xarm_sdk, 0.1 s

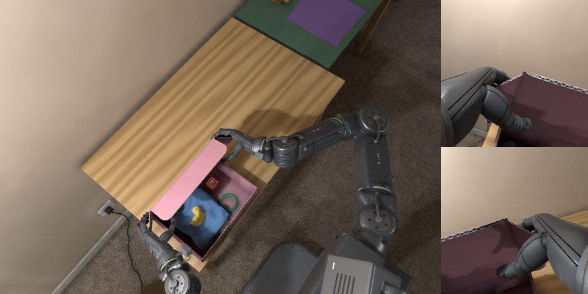R 537 -142 239, 48 72 -50, 86 -49 13, 61, tips 13 3 104, 17 76 104, 3 76 105, -10 76 102, -23 77 91. L 537 122 239, 49 -71 -51, -86 -49 -14, 60, tips 13 -3 104, 17 -76 105, 3 -76 105, -10 -76 102, -23 -78 91. Base. Camera 275 125 1116, 27 -29 -92, -78 -62 -4
right.set_servo_cartesian([537.3, -141.8, 239.0, 165.0, -58.7, 73.5])
right.set_gripper_position(640)
right.move_thumb(12.7, 2.9, 104.5)
right.move_index(17.4, 76.2, 104.4)
right.move_middle(3.0, 76.2, 105.3)
right.move_ring(-10.5, 75.8, 102.3)
right.move_little(-23.4, 77.2, 91.0)
left.set_servo_cartesian([536.6, 122.3, 238.8, -164.8, -58.4, -73.1])
left.set_gripper_position(634)
left.move_thumb(12.6, -3.2, 104.1)
left.move_index(17.4, -75.6, 104.9)
left.move_middle(3.3, -76.1, 105.0)
left.move_ring(-10.5, -75.9, 102.2)
left.move_little(-23.3, -77.6, 90.5)
base.move(0.0, 0.0, 0.0)

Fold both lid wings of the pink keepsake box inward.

right.set_servo_cartesian([536.4, -136.7, 239.2, 166.1, -58.4, 73.6])
right.set_gripper_position(630)
right.move_thumb(12.8, 3.0, 104.5)
right.move_index(18.4, 74.3, 105.5)
right.move_middle(3.1, 75.2, 105.2)
right.move_ring(-10.4, 75.9, 102.6)
right.move_little(-23.3, 77.0, 90.8)
left.set_servo_cartesian([535.9, 117.4, 238.9, -165.4, -58.2, -73.7])
left.set_gripper_position(623)
left.move_thumb(12.5, -3.7, 104.0)
left.move_index(17.5, -74.1, 105.1)
left.move_middle(3.3, -75.8, 105.0)
left.move_ring(-10.5, -75.7, 102.2)
left.move_little(-23.4, -77.0, 90.4)
base.move(0.1, -0.2, 0.0)
